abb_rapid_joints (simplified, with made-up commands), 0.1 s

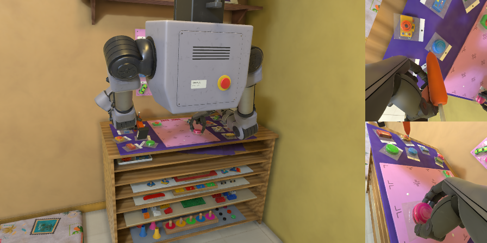R joints 10 19 97 40 -76 -33, 514 -317 807, 0 0 -100, 81 58 0, 43, tips 15 19 124, 23 77 125, 5 76 125, -12 43 56, -28 40 50. L joints 36 -8 65 35 -104 71, 552 31 871, -40 -88 -23, -32 -11 94, 28, tips 16 -16 125, 23 -74 126, 5 -45 63, -12 -43 56, -28 -40 51. Torso joints 452. Base. Camera -748 414 1357, 85 -42 -32, -43 -90 4
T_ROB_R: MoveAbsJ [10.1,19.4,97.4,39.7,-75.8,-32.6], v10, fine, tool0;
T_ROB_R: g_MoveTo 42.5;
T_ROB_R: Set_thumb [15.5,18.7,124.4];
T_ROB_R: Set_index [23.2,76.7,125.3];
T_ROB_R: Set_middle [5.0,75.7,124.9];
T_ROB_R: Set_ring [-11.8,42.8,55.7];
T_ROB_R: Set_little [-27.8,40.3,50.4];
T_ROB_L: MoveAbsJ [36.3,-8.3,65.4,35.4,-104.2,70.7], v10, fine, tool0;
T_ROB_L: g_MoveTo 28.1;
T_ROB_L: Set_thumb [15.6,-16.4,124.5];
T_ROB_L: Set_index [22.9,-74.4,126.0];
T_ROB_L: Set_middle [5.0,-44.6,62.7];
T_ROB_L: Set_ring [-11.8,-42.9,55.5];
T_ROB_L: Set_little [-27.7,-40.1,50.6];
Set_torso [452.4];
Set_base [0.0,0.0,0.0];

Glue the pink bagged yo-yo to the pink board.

T_ROB_R: MoveAbsJ [10.1,20.0,97.4,40.3,-75.5,-32.6], v400, fine, tool0;
T_ROB_R: g_MoveTo 27.8;
T_ROB_R: Set_thumb [16.6,29.7,122.6];
T_ROB_R: Set_index [22.3,71.0,125.3];
T_ROB_R: Set_middle [5.0,71.6,123.6];
T_ROB_R: Set_ring [-11.6,42.0,56.4];
T_ROB_R: Set_little [-27.6,40.4,50.4];
T_ROB_L: MoveAbsJ [36.5,-8.6,65.1,35.2,-104.1,70.8], v400, fine, tool0;
T_ROB_L: g_MoveTo 13.1;
T_ROB_L: Set_thumb [18.5,-28.0,122.8];
T_ROB_L: Set_index [20.9,-60.4,123.0];
T_ROB_L: Set_middle [5.0,-44.6,62.6];
T_ROB_L: Set_ring [-11.8,-42.9,55.4];
T_ROB_L: Set_little [-27.7,-40.1,50.5];
Set_base [-9.1,30.1,3.5];
